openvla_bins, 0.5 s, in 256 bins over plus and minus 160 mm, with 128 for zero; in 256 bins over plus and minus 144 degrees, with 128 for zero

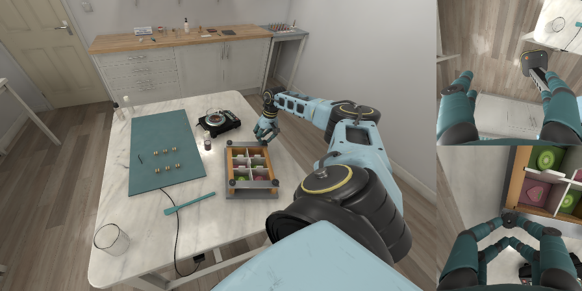R 212 -34 819, -1 70 71, -97 16 -17, 19, tips 18 -17 130, 19 17 131, -19 5 127, -19 -6 127. L -480 204 52, 0 70 71, 85 -38 37, 112, tips 19 66 131, 19 -66 131, -19 -66 131, -19 66 131. Base. Head -43 46. Camera 655, 0 -70 -71

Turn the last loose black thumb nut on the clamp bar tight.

138 130 126 128 155 155 9 128 128 128 128 128 128 128 128 128 128 128 128 128 128 128 128 128 128 255 128 128 128 128 128 128 128 128 128 128 128 128 128 128 128 128 128
